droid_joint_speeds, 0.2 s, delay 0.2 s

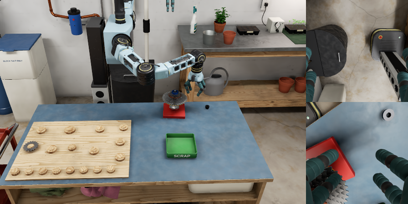R joints 72 61 -66 93 81 -98 57, 501 -343 138, 1 -1 -100, 88 -47 1, 46, tips 19 -31 131, 19 32 131, -19 30 131, -19 -31 131. L joints 5 134 7 91 135 -99 96, 383 422 398, 0 0 -100, 0 -100 0, 112, tips 19 66 131, 19 -66 131, -19 -66 131, -19 66 131. Torso joints 750. Base. Camera 262 -1739 1031, 0 82 -57, 100 0 0

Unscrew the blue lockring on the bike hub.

[-0.11, 0.40, 0.19, 0.48, 0.22, -0.06, 2.02, 0.59, 0.000, 0.000, 0.000, 0.000, 0.000, 0.000, 0.000, 0.000, 0.000, 0.000, 0.000, 0.000, 0.00, 0.00, 0.00, 0.00, 0.00, 0.00, 0.00, 0.00, 0.000, 0.000, 0.000, 0.000, 0.000, 0.000, 0.000, 0.000, 0.000, 0.000, 0.000, 0.000, 0.000, 0.000, 0.000, 0.00]
